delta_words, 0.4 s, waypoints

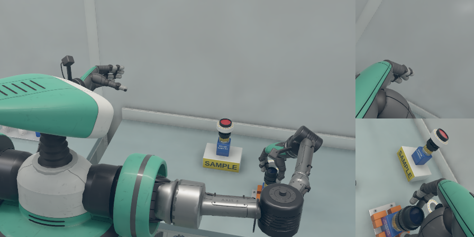R 307 1009 1166, 1 100 -1, -49 1 87, 50, tips 15 14 124, 24 79 125, 6 79 125, -9 41 66, -22 40 59. L -161 752 1301, 96 20 17, 17 1 -98, 96, tips 15 12 123, 21 -106 124, 4 -106 125, -13 -107 122, -28 -104 102. Base. Camera 1126, 1 57 82, 100 -1 0

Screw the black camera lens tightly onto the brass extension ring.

R down 2 away 2 ccw 47 close 13t500507500i500494500m500493500r500500500l500500499 L right 0 tipaway 0 B500500500
